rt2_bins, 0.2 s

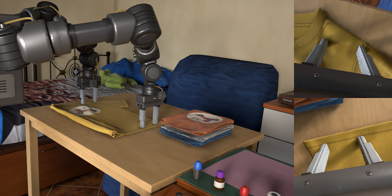R 595 -248 794, 1 -1 -100, -100 -4 0, 60. L 567 166 794, 1 0 -100, 100 4 1, 60. Base. Camera -205 -1117 1193, 65 72 -24, 75 -66 5

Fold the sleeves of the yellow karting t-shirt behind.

0 127 128 129 128 128 128 116 128 128 129 128 128 128 116 128 128 128
